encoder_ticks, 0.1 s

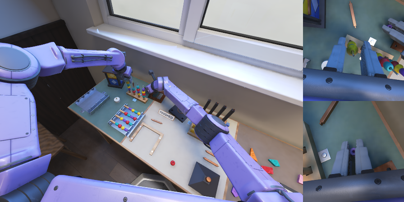R joints 65 -7 114 35 54 47 -29, 700 117 22, 45 54 -71, 76 -64 0, 13. L joints 123 27 35 79 -45 -52 -143, 659 226 125, 33 -6 -94, -17 -99 0, 30. Torso joints 677. Base. Head 7 52. Camera 125 9 626, 61 8 -79, 12 -99 0
2784,1968,3347,2452,2658,2582,1715,13,3445,2351,2444,2949,1541,1457,419,30,677,0,0,2048,2128,2640

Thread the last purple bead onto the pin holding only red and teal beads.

2793,1983,3341,2484,2648,2599,1736,0,3507,2378,2465,3003,1550,1416,420,30,676,0,0,2048,2129,2640
